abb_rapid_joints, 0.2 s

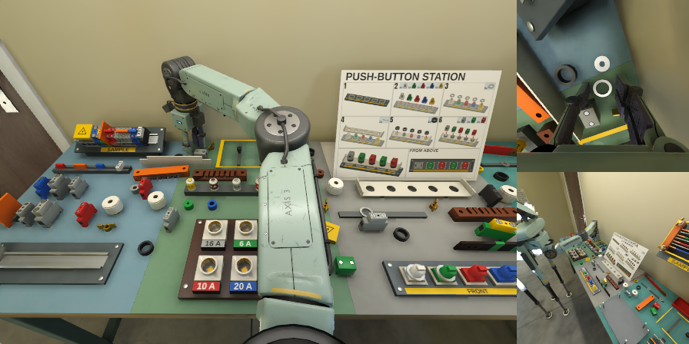R joints -14 102 -95 57 -76 89 -18, 718 461 21, 2 7 -100, 100 -4 1, 43. Torso joints 570. Base. Camera 232 31 484, 67 27 -69, 38 -93 0
MoveAbsJ [-13.7,102.4,-95.2,56.7,-76.4,88.5,-17.6], vmax, fine, tool0;
g_MoveTo 42.5;
Set_torso [569.7];
Set_base [0.0,0.0,0.0];

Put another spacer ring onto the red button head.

MoveAbsJ [-13.8,102.3,-95.3,56.6,-76.4,88.6,-17.6], vmax, fine, tool0;
g_MoveTo 26.5;
Set_base [0.0,0.1,0.0];
